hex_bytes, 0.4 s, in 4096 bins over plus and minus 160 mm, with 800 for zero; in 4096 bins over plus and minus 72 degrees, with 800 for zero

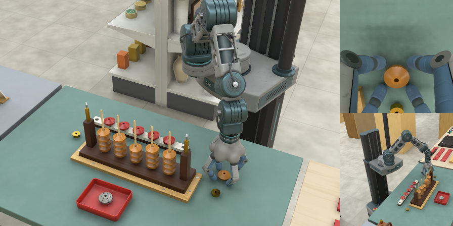R 191 1025 970, 0 100 0, 34 0 -94, 54, tips 0 -36 157, 37 0 158, 0 37 158, -36 0 158. Base. Camera 1044, 1 62 78, 100 -1 0

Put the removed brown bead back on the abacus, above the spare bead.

7FF7FD808800800800B2780083280D7AF8007FF8007AA800846800800800800800
